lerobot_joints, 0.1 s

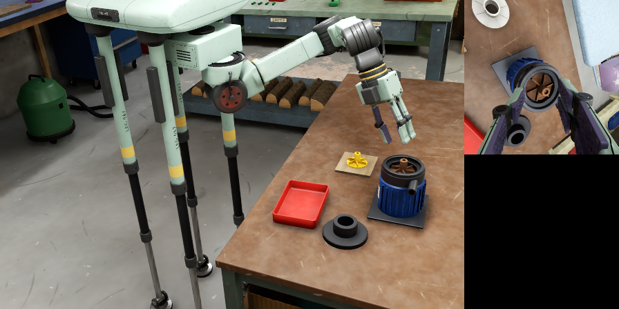R joints -56 108 70 108 87 87 -137, 761 -19 193, 43 -2 -90, 89 -15 43, 45. Torso joints 619. Base. Camera 1107 -1028 752, -56 66 -50, 79 61 -8
{"j1.pos": -56.3, "j2.pos": 108.3, "j3.pos": 69.7, "j4.pos": 107.9, "j5.pos": 86.6, "j6.pos": 87.4, "j7.pos": -136.8, "grip.pos": 37, "t1.pos": 619.2, "forward.pos": 0.0, "left.pos": 0.0, "turn_left.pos": 0.0}

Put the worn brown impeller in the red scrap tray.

{"j1.pos": -54.7, "j2.pos": 109.0, "j3.pos": 69.5, "j4.pos": 108.0, "j5.pos": 87.1, "j6.pos": 86.8, "j7.pos": -138.9, "grip.pos": 37, "t1.pos": 619.1, "forward.pos": -0.3, "left.pos": 0.0, "turn_left.pos": 0.0}
